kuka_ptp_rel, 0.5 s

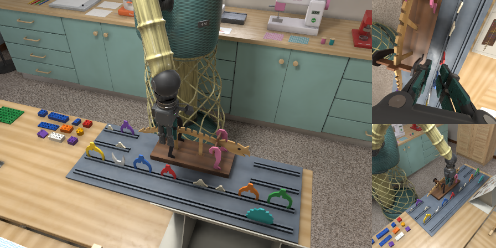R joints 141 18 -6 109 -21 -32 -44, 678 -401 191, -2 -1 -100, 71 -71 -1, 22. Torso joints 650. Base. Camera 1408 -691 935, -68 33 -66, 45 89 -1

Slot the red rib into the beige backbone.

PTP_REL {A1 -7.95, A2 2.12, A3 1.20, A4 -5.07, A5 -0.51, A6 3.40, A7 -1.05}
